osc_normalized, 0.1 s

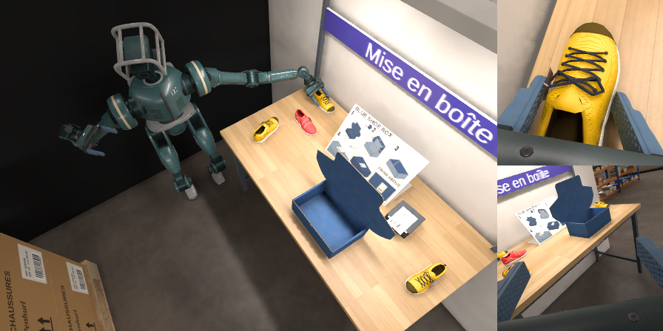R 267 -309 379, 70 71 -7, 71 -70 -5, 110. L 346 836 35, 64 28 -72, 9 -95 -30, 68. Base. Camera 1279 -45 1352, -50 18 -85, 48 87 -10

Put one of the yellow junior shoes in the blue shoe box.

[0.000, 0.000, 0.000, 0.000, 0.000, 0.000, -1.00, 0.001, 0.001, 0.086, 0.000, 0.000, 0.000, -0.05, 0.000, 0.000, 0.000]
